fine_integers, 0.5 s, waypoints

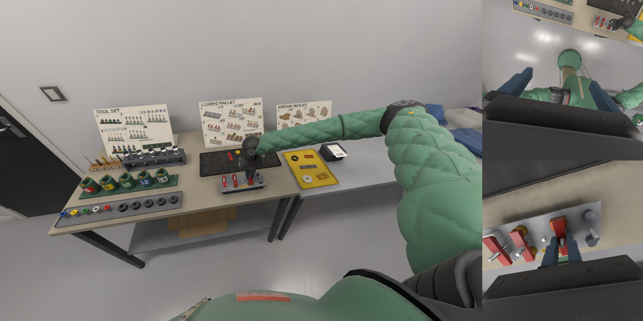R 665 -154 76, 0 0 -100, 1 -100 0, 17. L 419 263 870, 0 0 -100, 0 -100 0, 110. Base. Head -10 45. Camera 142 -13 741, 69 -12 -71, -17 -98 0
66531,-15356,7584,-31414,-114,11,1672,41931,26264,86990,31372,8,15,11000,0,0,0,-1745,7844

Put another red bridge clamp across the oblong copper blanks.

66524,-15331,7379,-31424,-116,43,3172,41965,26265,86984,31377,8,8,11000,-6,-3,-2,-1747,7843
